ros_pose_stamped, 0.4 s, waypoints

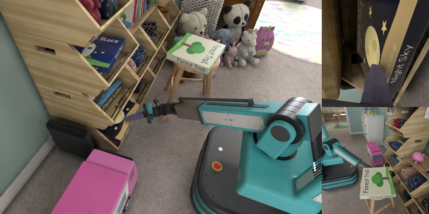R 757 -128 154, 84 48 -24, -27 -1 -96, 0. Camera 349 596 1157, 18 -66 -73, -94 -34 7
pose: {position: {x: 0.7570, y: -0.1284, z: 0.1538}, orientation: {x: -0.655, y: 0.439, z: -0.274, w: 0.551}}
gripper: {position: 0.0000}

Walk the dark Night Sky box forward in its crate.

pose: {position: {x: 0.7530, y: -0.1295, z: 0.1499}, orientation: {x: -0.660, y: 0.446, z: -0.265, w: 0.544}}
